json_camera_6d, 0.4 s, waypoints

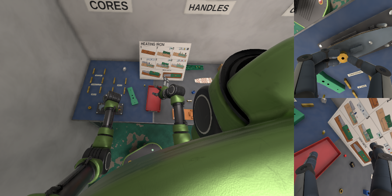R 94 -88 932, -15 -46 88, 59 -75 -30, 126, tips 0 -75 146, 12 74 147, -12 74 147. L -257 69 967, 2 46 89, -84 -47 27, 16, tips 0 18 129, 12 -15 130, -12 -15 130. Base. Head -28 63. Camera 945, 0 -45 -89
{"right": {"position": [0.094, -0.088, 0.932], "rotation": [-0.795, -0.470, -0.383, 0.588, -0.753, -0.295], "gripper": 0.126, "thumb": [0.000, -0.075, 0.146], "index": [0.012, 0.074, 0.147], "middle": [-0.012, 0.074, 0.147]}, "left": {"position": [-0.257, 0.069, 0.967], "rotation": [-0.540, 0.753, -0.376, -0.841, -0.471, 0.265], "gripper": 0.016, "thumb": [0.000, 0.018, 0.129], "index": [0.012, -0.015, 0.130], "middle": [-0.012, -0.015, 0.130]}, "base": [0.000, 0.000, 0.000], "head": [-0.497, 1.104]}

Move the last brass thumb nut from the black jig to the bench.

{"right": {"position": [0.094, -0.088, 0.932], "rotation": [-0.795, -0.470, -0.384, 0.588, -0.753, -0.295], "gripper": 0.126, "thumb": [0.000, -0.075, 0.146], "index": [0.012, 0.074, 0.147], "middle": [-0.012, 0.074, 0.147]}, "left": {"position": [-0.258, 0.068, 0.966], "rotation": [0.426, 0.809, -0.406, -0.905, 0.388, -0.177], "gripper": 0.001, "thumb": [0.000, 0.010, 0.126], "index": [0.012, -0.011, 0.128], "middle": [-0.012, -0.011, 0.128]}, "base": [0.000, 0.000, 0.000], "head": [-0.497, 1.104]}
